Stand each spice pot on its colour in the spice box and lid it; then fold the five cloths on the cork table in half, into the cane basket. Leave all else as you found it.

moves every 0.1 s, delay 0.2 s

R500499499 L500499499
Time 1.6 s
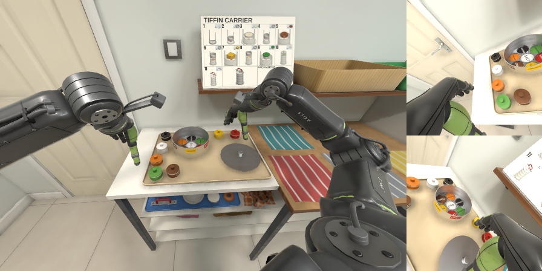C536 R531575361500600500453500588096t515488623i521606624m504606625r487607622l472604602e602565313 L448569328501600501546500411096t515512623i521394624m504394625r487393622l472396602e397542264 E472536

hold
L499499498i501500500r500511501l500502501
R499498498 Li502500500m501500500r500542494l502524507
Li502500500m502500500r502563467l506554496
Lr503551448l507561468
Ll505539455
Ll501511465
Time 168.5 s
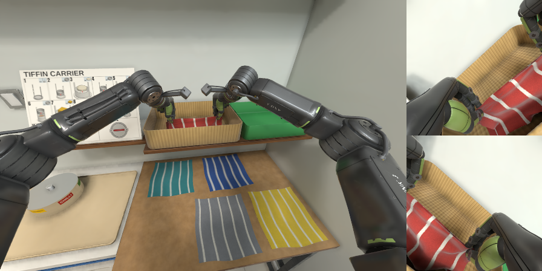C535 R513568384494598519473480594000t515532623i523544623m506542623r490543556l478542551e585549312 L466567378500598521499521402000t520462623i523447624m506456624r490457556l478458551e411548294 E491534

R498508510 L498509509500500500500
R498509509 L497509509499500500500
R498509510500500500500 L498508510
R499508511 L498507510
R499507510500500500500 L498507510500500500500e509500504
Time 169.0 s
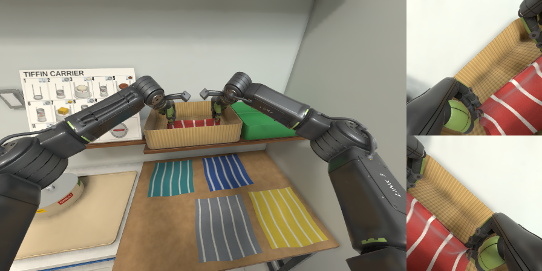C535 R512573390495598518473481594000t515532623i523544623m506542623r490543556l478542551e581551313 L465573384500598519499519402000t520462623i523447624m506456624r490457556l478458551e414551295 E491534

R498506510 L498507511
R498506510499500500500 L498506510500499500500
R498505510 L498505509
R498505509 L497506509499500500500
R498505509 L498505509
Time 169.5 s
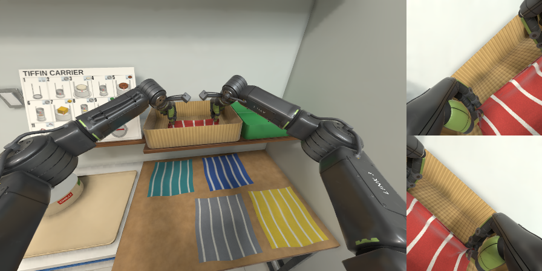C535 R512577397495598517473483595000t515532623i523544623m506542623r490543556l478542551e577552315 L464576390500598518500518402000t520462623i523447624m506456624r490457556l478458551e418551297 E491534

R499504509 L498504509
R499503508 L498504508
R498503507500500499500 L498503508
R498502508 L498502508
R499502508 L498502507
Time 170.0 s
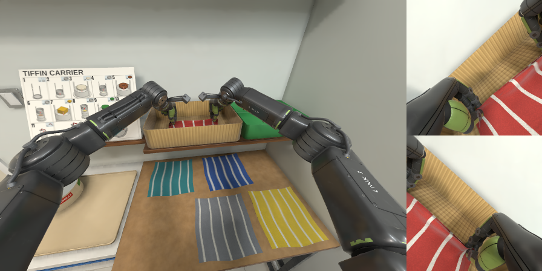C535 R511580402495599516473483595000t515532623i523544623m506542623r490543556l478542551e572553316 L463579396500599517500517401000t520462623i523447624m506456624r490457556l478458551e423552299 E491534

R499502507 L498502507
R499501506 L499501506
R499500503 L499500503
R500499500
hold
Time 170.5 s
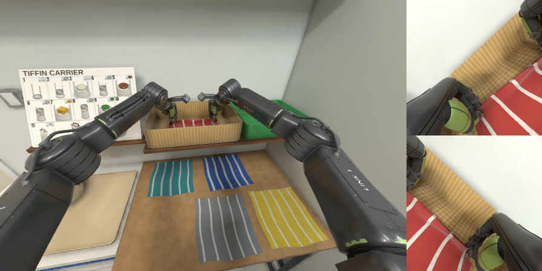C535 R510582407495599516473483595000t515532623i523544623m506542623r490543556l478542551e567553317 L463581400500599517500517401000t520462623i523447624m506456624r490457556l478458551e428552300 E491534

L499499497
hold
hold
hold
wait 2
R499498497
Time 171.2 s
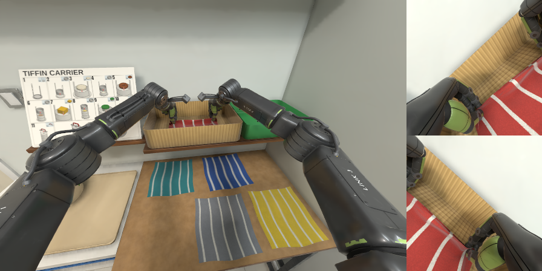C535 R510582407496599516473483595000t515532623i523544623m506542623r490543556l478542551e567553317 L463581400500598517500517402000t520462623i523447624m506456624r490457556l478458551e428552300 E491534

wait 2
L499498498
hold
Rt503524491i497492496m499493495r500500501 Lt499479491i498508496m499508494r500500501
Rt502513496i500504500m500506499r500498503l500499501 L499499497t497492497i499499499m500495499r500501504l501502502
Rt500499501i501519503m501519502r500498506l500499505 Lt496507501i500488501m500485500r501502508l500501505
Rt500492501i500521502m501522502l501498505 Lt495513502i501486502m501480502r500501506l500502505
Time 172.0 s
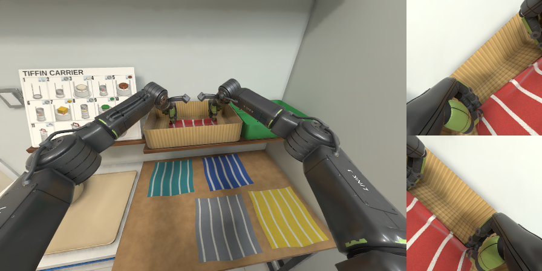C535 R510581407496599516473483595000t515533623i524544623m506544623r490542557l478542551e567553317 L463581400500598517500517402000t520461622i523446624m506455623r490458557l478459551e428552300 E491534

Rt499488502i500519501m500521502 Lt495517503i501486502m501478502
Rt500493501i499511500m500510501r500500502l500500502 Lt498509501i500494500m500487501r500500502l500500502
Ri499505500r500500502l500500502 Li500498500m500495500r500500502l501500502
Ri500501500r500500502 Li500501500r500500502
Rr500500502l500500502 Ll501500502
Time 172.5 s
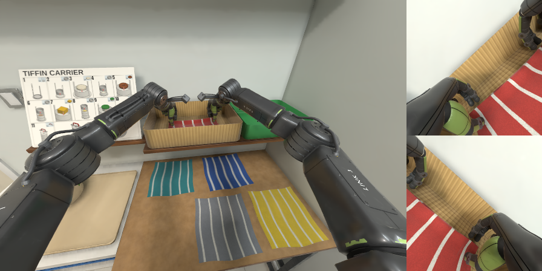C535 R510581407496599516473483595029t515525624i523569625m506569625r490541563l478540557e567553317 L462581400500598517500517402029t515475624i524431625m506431625r490459565l478461558e428552300 E491534

Rr500500502 Lr500501501
Lt500499500
Rl501499501
hold
R500496498 L500496498i500499500
R500490497 L500490497t500501500
R500485496 L500485496
R500483496 L500483495
R500483495t500499500i500501500m500501500 L500483495m500499500
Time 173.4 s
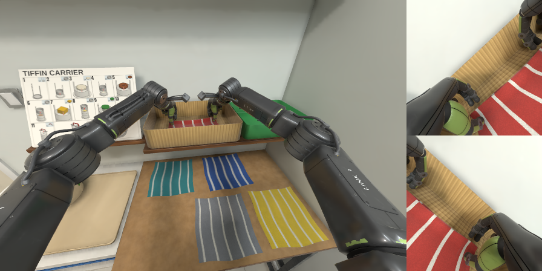C535 R510579406496599516473483595029t515525624i524569625m506569626r490541566l479539560e568551317 L463578400500598517500517402028t515475624i524431625m506431625r490460566l479461559e428551300 E491534

R500482494 L500482494
R500481491501500501500t500498500 L500481491t500501500i500499500
R501481488t500499500 L501481488501500500500
R502481485502500500500t500499500i500501500m500501500 L501482485502500500500t500502500i500498500m500499500e488492496
R501482484502500500500 L501483484503500500500i500499500
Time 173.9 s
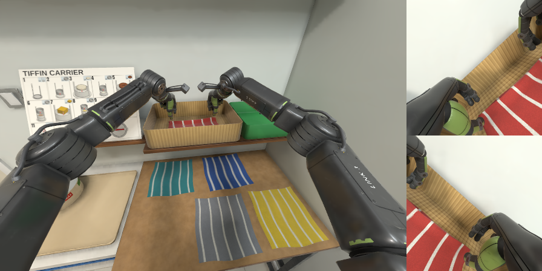C535 R511570403495598517473482595031t515524624i524570625m506570626r490541566l479539559e570547316 L463569397500598518500518402030t515476624i524431626m506430625r490460566l479461559e426546299 E491534

R501483484502500501500t500499500i500502500m500502500 L501483484i500499500m500498500
R501485485m500501500 L501485485501500500500
R502485486501500500500t500498500m500501500 L501485486502500500500t500501500i500499500
R501486487502500500500 L502486487
R501487488m500501500 L501487487501500500500i500499500
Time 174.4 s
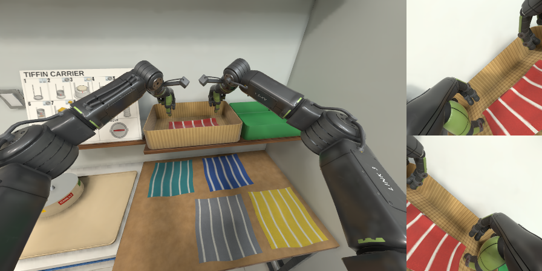C535 R512562396494598520473479594033t515523624i524571626m507571626r490541566l479539559e576544314 L464561390500598522500522402033t515477624i524429626m506428625r490460566l479461559e419544296 E491534

R501488488501500501500 L501488488501500500500
R500491491 L500491491501500500500
hold
R499498498
hold
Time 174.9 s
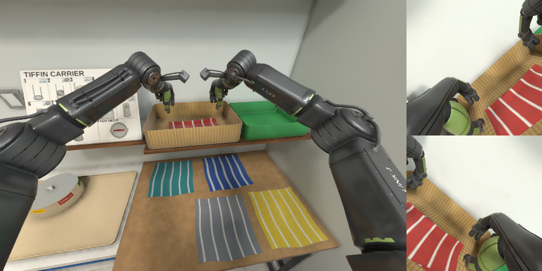C535 R512556391493597523474476594035t515522624i524572626m507572626r490541566l479539559e579543313 L465555385500597524500524403035t514478624i524428626m506428625r490460566l479461559e416542295 E491534

hold
R500499498
R500500498 L500499498
R501504501 L500504498
R501509503 L501509499
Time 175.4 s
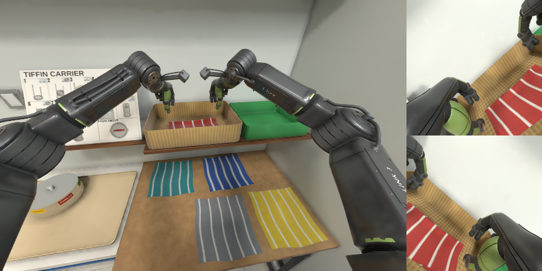C535 R512556391493597522474477594035t515522624i524572626m507572626r490541566l479539559e579543313 L465556385500597524500524403035t514478624i524428626m506428625r490460566l479461559e417542295 E491534

R501513505 L501513500499500500500
R501514505499500499500 L502514500
R502515506 L503516500499500500500
R502517506 L503516500
R503518506499500500500 L503517500499500500500e503506502
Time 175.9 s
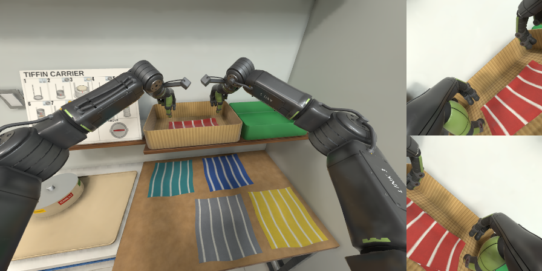C535 R513564395494598521473478594035t515522624i524572626m507572626r490541566l479539559e579546314 L466563385500597523500523403035t514478624i524428626m506428625r490460566l479461559e417546296 E491534

R503518506 L502517500
R502518505 L502517500499500500500
R501517504500500500500 L501517499
R500517502 L500516499
R500515500 L500514498
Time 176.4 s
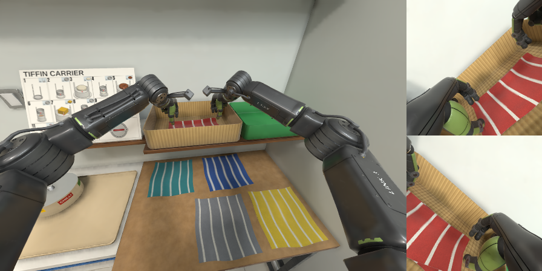C535 R515574398494598520473479594035t515522624i524572626m507572626r490541566l479539559e579551314 L467573386499598521500521402035t514478624i524428626m506428625r490460566l479461559e417550296 E491534

R500513499 L500513498
R500512498 L499511498
R500506498 L499506498
hold
hold
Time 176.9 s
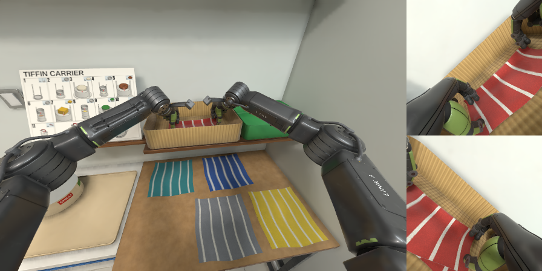C535 R515581399494598520473479594035t515522624i524572626m507572626r490541566l479539559e580554314 L467579386499598521500521402035t514478624i524428626m506428625r490460566l479461559e416554296 E491534

hold
R499499499
R499500499 L500499499
hold
R500500498 L500500499
R500500498
R500500499 L499500498
L499500498
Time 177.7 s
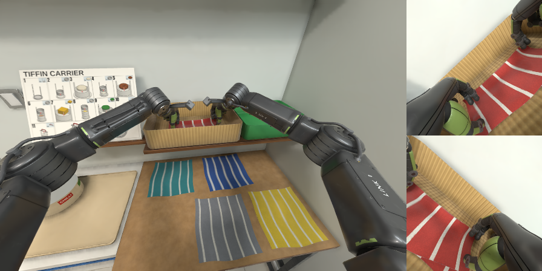C535 R515582399494598520473479594035t515522624i524572626m507572626r490541566l479539559e580554314 L467580386499598521500521402035t514478624i524428626m506428625r490460566l479461559e416554296 E491534

R499500499 L499500499
L500500499
L500500499
R500500498
L499500498
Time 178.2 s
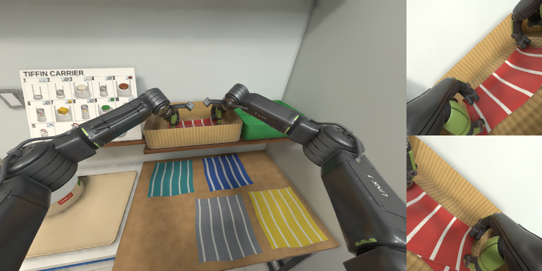C535 R515582399494598520473479594035t515522624i524572626m507572626r490541566l479539559e580555314 L467580386499598521500521402035t514478624i524428626m506428625r490460566l479461559e416554296 E491534

R499500499
L499500499
hold
hold
R500499498
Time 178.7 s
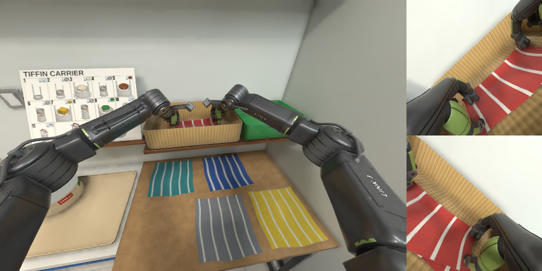C535 R514583399494598520473479594035t515522624i524572626m507572626r490541566l479539559e580555314 L467581387499598521500521402035t514478624i524428626m506428625r490460566l479461559e416555296 E491534

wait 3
R500499499 L500499499
R500500499 L500500499
hold
R499501499 L499501498
L499501499
L499501499t501501500
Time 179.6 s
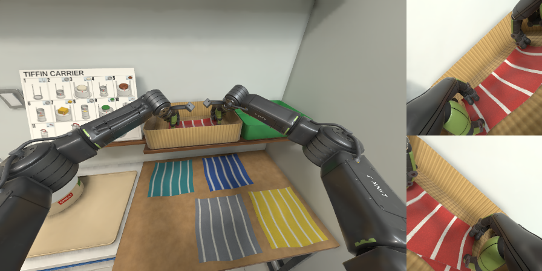C535 R514583399494598520473479594035t515522624i524572626m507572626r490541566l479539559e580555314 L467582387499598521500521402035t514478624i524428626m506428625r490460566l479461559e416555296 E491534

L500501499
Rt500499500
Lt501502501
L500501499
hold
hold
Lt501503501
hold
Rt501499501 L500501499t501503500
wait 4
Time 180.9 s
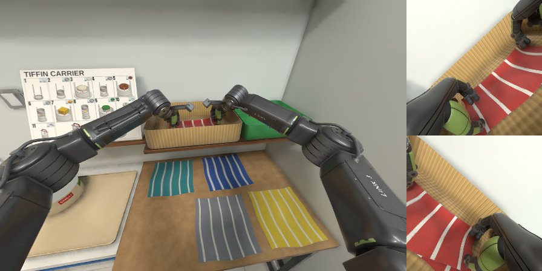C535 R514583399494598520473479594035t515522625i524572626m507572626r490541566l479539559e579555315 L467582387499598521500521402035t515478624i524428626m506428625r490460566l479461559e416555297 E491534

R499501498 L499500498
R499500497 Lt502503501
R499500496t501498500 L498500499
R498500495
R498500495 L498500498
R498500495t501497500 L497500498t500503500
R498500494 L497500498
